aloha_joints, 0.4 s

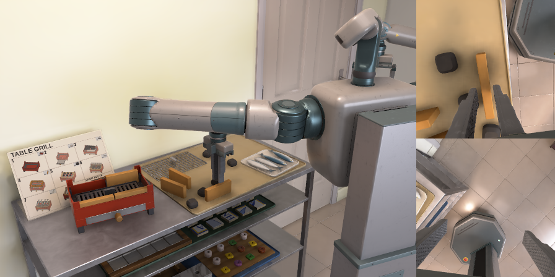R joints 120 67 -90 132 -62 103 -72, 394 -331 370, 0 0 -100, -64 -77 0, 128. L joints 96 66 -116 134 -103 74 0, 416 329 90, 0 0 -100, -94 -34 0, 26. Torso joints 788. Base. Camera -904 812 873, 87 -29 -40, -32 -95 -1
[1.680, 1.151, -2.026, 2.347, -1.796, 1.289, -0.008, 0.21, 2.094, 1.169, -1.565, 2.302, -1.088, 1.790, -1.259, 1.00, 0.788, 0.000, 0.000, 0.000]

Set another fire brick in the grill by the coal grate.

[1.605, 1.135, -2.044, 2.318, -1.874, 1.243, 0.005, 0.21, 2.095, 1.169, -1.565, 2.302, -1.088, 1.791, -1.258, 1.00, 0.788, 0.000, 0.000, 0.000]
